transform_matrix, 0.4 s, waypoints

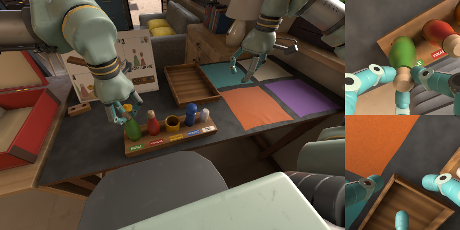R 438 -406 200, 0 0 -100, 0 100 0, 54, tips 0 -35 147, 30 18 147, -31 17 147. L 386 48 166, 0 0 -100, 0 -100 0, 20, tips 0 19 146, 15 -8 145, -15 -9 144. Base. Head -16 50. Camera 99 -23 474, 61 -18 -77, -28 -96 0
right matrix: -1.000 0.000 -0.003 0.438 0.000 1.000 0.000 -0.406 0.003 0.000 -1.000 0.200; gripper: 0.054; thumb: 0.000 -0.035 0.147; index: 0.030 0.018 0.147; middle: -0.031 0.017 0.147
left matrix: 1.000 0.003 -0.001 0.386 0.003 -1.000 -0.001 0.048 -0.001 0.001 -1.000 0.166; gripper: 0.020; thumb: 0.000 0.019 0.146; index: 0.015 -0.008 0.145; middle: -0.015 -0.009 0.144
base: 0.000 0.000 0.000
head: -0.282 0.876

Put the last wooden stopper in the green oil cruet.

right thumb: 0.000 -0.034 0.147; index: 0.031 0.018 0.147
left matrix: 1.000 0.003 0.000 0.386 0.003 -1.000 -0.001 0.048 0.000 0.001 -1.000 0.157; gripper: 0.005; thumb: 0.000 0.007 0.140; index: 0.002 0.001 0.137; middle: -0.001 -0.001 0.137
